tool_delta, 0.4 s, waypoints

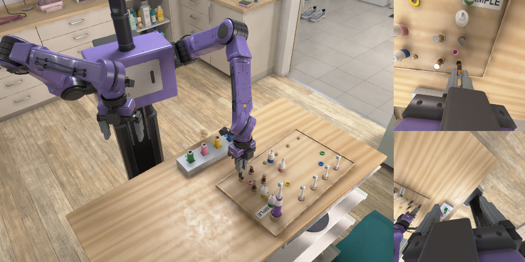R -253 639 734, 0 100 0, -99 0 13, 94. L 122 921 847, 0 100 -1, -80 0 -59, 13. Base. Camera 1004, -3 65 76, 100 5 0

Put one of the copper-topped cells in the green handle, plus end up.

R499501500500500500500 L376570434500500547487 B500500500
